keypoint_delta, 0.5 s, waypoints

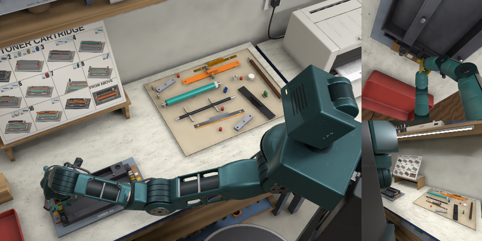R -349 1179 547, -17 98 -9, 48 1 -87, 84, tips 0 -122 127, 12 7 152, -12 7 153. Base. Camera 1252, 2 80 60, 100 -3 0

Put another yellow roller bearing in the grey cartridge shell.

R500502500507501487492500512t500500500i496498499m504497498 B500500500
